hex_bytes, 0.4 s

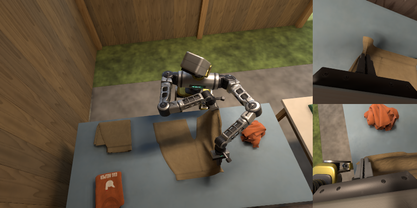R 372 1206 679, 52 85 4, 8 0 -100, 2. L 340 1304 300, 7 91 -40, -98 0 -17, 3. Base. Camera 1426, -6 85 52, 100 6 0

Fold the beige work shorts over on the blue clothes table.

66080B57080986180AFEE83096E75D7C58D18A7FFF800800800
